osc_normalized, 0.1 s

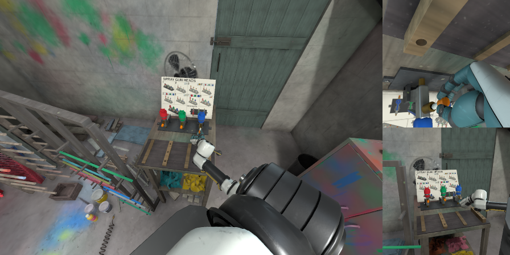R 468 -478 889, 68 -73 -1, 36 34 -87, 6, tips 15 37 124, 23 56 125, 8 60 125, -10 43 56, -22 42 51. Base. Head -40 45. Camera 54 -56 1538, 54 -45 -71, -64 -77 0

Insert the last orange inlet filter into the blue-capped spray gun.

[0.008, -0.008, 0.001, 0.000, 0.000, 0.000, 1.00, -0.006, -0.025, 0.016, 0.005, 0.015, 0.006, 0.000, 0.012, 0.006, 0.000, 0.000, 0.000, 0.000, 0.000, 0.000, 0.000, 0.000, 0.000, 0.000, 0.000]
